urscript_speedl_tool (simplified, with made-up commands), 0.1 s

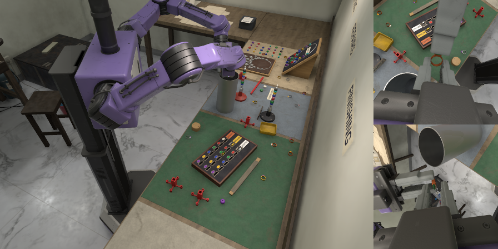R 162 620 970, -3 71 70, 4 71 -71, 20. L 161 641 1009, 3 72 -70, -100 0 -5, 20. Base. Camera 930, -1 70 71, 100 1 0

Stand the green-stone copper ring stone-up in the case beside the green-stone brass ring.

right: speedl(in_tool([0.005, -0.002, 0.021, 0.00, 0.00, 0.00]), a=5)
right: rq_move(200)
left: speedl(in_tool([0.000, 0.000, 0.000, 0.00, 0.00, 0.00]), a=5)
left: rq_move(255)
set_base([0.000, 0.000, 0.00])
